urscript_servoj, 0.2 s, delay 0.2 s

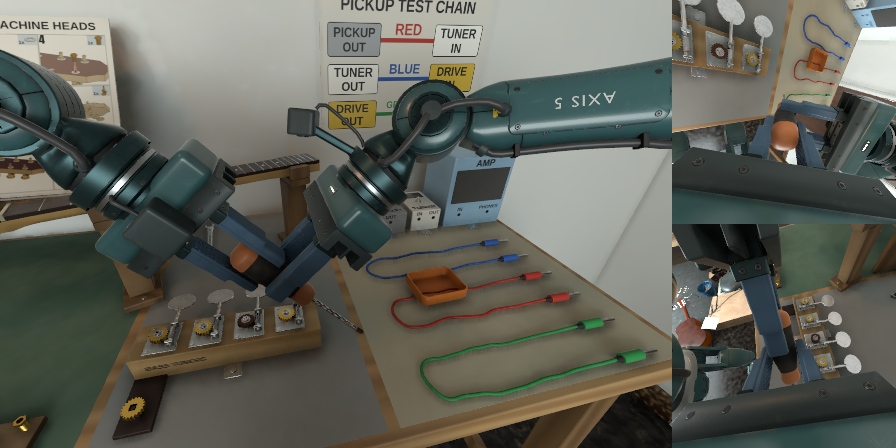R joints 134 43 -116 118 -34 42 -38, 369 -16 174, 0 71 -71, 100 0 0, 33. L joints 111 42 -84 115 -57 60 -106, 367 2 191, 0 -66 -75, -1 -75 66, 29. Torso joints 270. Base. Camera 118 -20 374, 85 -19 -49, -22 -97 0
servoj([2.3343, 0.7521, -2.0269, 2.0594, -0.5945, 0.7379, -0.6584]) # right
rq_move(179) # right
servoj([1.9298, 0.7284, -1.4693, 2.0057, -0.9935, 1.0534, -1.8511]) # left
rq_move(188) # left
set_torso([0.270])
set_base([0.000, 0.000, 0.0000])

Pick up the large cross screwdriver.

servoj([2.3326, 0.7491, -2.0254, 2.0573, -0.5938, 0.7368, -0.6589]) # right
rq_move(131) # right
servoj([1.9303, 0.7280, -1.4688, 2.0056, -0.9936, 1.0519, -1.8494]) # left
rq_move(255) # left
set_base([0.000, 0.000, 0.0001])
